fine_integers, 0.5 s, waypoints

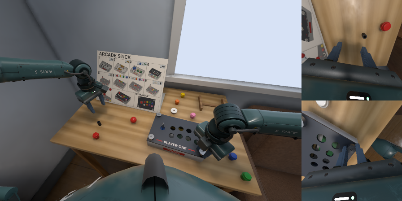R 296 -193 68, 0 0 -100, -88 -47 0, 22. L 498 281 92, 0 0 -100, -87 50 0, 54. Base. Camera 111 2 513, 72 2 -69, 3 -100 0
29621,-19339,6836,26895,-16236,-65,2248,49838,28062,9165,15706,-27149,42,5425,0,0,0

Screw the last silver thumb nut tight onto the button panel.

29701,-19381,6826,30755,-6362,12,3448,49832,28058,9135,15708,-27149,35,5425,-16,5,-1
